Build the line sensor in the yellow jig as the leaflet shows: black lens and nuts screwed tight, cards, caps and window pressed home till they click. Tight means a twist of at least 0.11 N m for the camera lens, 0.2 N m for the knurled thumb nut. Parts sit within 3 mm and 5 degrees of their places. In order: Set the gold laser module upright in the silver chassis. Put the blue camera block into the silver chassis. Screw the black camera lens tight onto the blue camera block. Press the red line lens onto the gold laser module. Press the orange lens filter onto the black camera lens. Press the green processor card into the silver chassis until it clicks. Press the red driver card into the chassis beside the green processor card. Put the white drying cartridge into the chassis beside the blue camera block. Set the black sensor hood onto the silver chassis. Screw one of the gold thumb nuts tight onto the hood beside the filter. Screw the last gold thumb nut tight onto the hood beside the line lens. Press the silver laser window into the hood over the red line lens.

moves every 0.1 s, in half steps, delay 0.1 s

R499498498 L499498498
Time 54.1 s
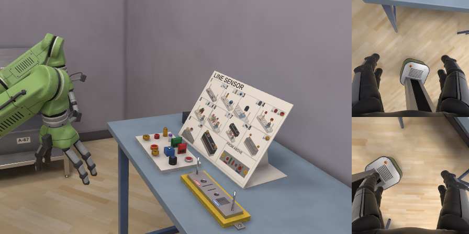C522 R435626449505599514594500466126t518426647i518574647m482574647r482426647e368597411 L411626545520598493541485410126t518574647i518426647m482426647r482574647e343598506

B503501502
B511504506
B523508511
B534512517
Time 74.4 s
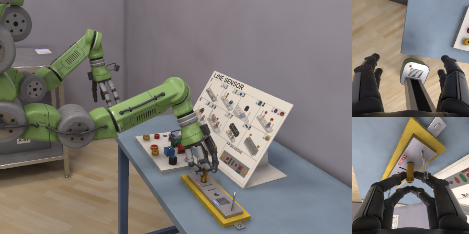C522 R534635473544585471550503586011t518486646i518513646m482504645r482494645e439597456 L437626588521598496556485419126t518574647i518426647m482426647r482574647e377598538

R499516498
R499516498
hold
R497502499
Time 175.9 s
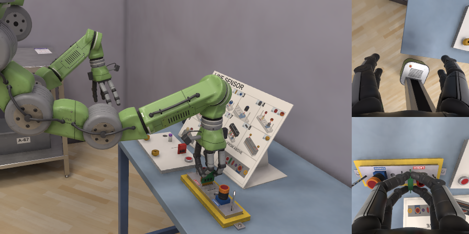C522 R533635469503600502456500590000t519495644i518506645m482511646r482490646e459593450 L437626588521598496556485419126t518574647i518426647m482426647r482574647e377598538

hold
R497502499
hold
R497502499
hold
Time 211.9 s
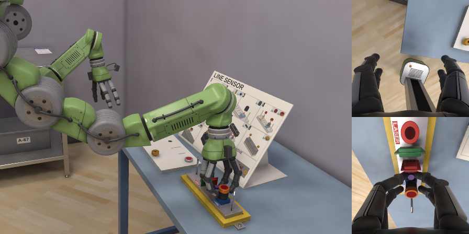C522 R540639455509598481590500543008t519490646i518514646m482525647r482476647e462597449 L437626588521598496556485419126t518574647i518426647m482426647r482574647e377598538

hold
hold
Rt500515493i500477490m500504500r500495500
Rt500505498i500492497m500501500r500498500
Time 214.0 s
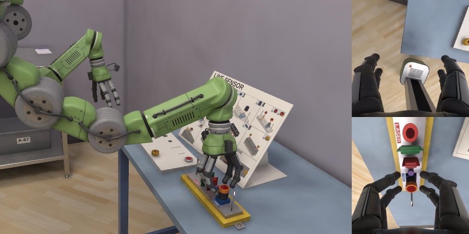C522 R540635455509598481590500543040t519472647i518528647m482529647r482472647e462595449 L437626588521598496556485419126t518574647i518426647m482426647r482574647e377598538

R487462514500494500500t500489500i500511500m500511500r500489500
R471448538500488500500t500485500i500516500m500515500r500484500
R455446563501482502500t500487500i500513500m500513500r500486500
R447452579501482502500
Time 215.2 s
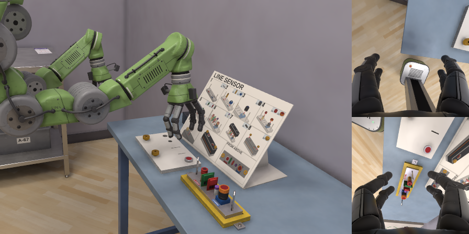C522 R514611495515598486570499571075t519454647i518545647m482546647r482454647e446582465 L437626588521598496556485419126t518574647i518426647m482426647r482574647e377598538

R479498528500492500500
hold
R497500499501498502500
hold
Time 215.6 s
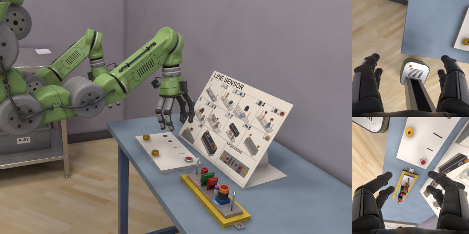C522 R509610503516598486566500575075t519454647i518545647m482546647r482454647e443581468 L437626588521598496556485419126t518574647i518426647m482426647r482574647e378598538

R498498497
hold
B504506503
B511516509
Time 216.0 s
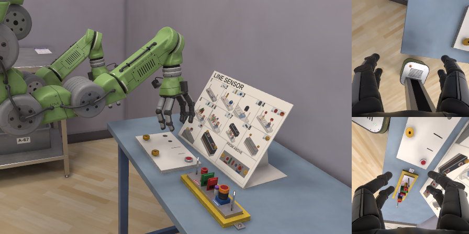C522 R509610503516598487565500576075t519454647i518545647m482546647r482454647e443581468 L437626588521598496556485419126t518574647i518426647m482426647r482574647e377598538

B519528515
B525538520
B529546524
B532550526
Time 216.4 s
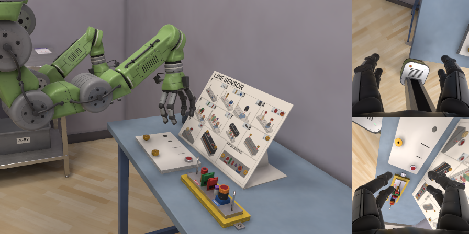C522 R511610519516598488562499578075t519454647i518545647m482546647r482454647e447581484 L435625601521598498559485421126t518574647i518426647m482426647r482574647e379599551

B533552527
B532551527
B530546525
B526539522
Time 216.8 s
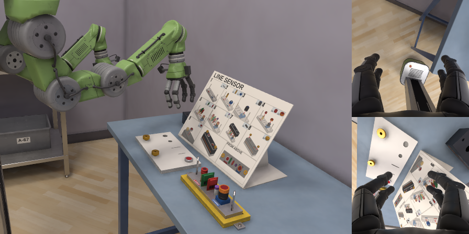C522 R513610558517598488556500583075t519454647i518545647m482546647r482454647e452581516 L431626634521598499566485426126t518574647i518426647m482426647r482574647e378598577

B520531517
B513521511
hold
hold
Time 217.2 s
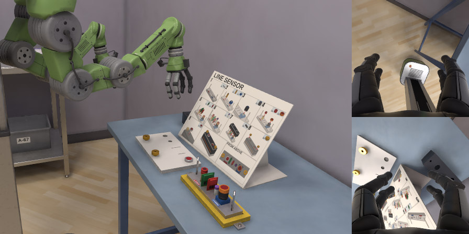C522 R513610583518598489551500586075t519454647i518545647m482546647r482454647e454581536 L427627654521598500569484430126t518574647i518426647m482426647r482574647e377598593

hold
hold
hold
hold
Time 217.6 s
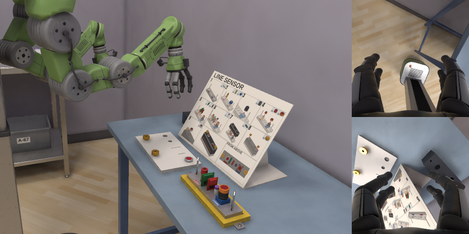C522 R513610580518598490551500586075t519454647i518545647m482546647r482454647e454581536 L427625652522598501569485429126t518574647i518426647m482426647r482574647e377598593

hold
hold
hold
hold
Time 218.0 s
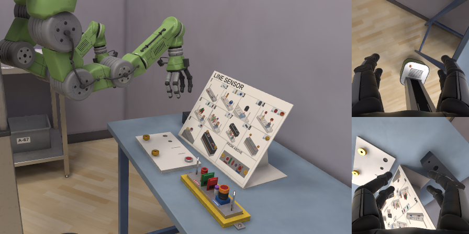C522 R513610583518598489551500586075t519454647i518545647m482546647r482454647e454581537 L427626654521598500569485430126t518574647i518426647m482426647r482574647e377598594

R516512521502488499500
R533524550501476497500e522510531
R541530559501468495500e522504531 Le501498502
R544530556503464494500
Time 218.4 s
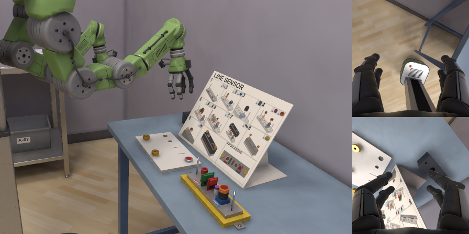C522 R516613587519598491544500590076t519454647i518545647m482546647r482454647e457582540 L427626653522598500569485430126t518574647i518426647m482426647r482574647e377599594

R542528545505462493500
R539522535504462491500
R538520526503462489500
R540520521503462489500
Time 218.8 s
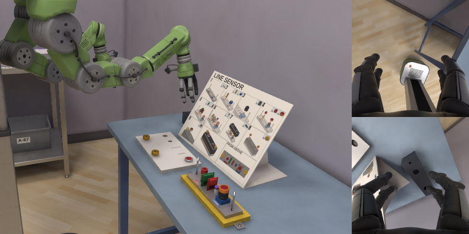C522 R526619598524597498518498598076t519454647i518545647m482546647r482454647e461583545 L427626653522598500569485430126t518574647i518426647m482426647r482574647e377598593

R544522516503462489500
R549524513500462488500
R560528512499462487500
R566536510499466487500
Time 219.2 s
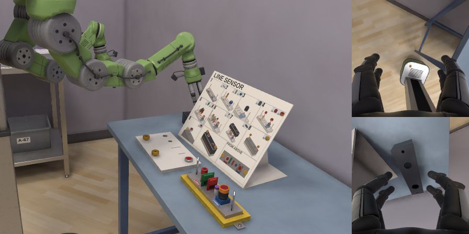C522 R535624603531595506489498599076t519454647i518545647m482546647r482454647e464584545 L427626653522598500569485430126t518574647i518426647m482426647r482574647e377598593

R547536505499474491500
R522532499501484495500
R505520497
R499506498501498497500
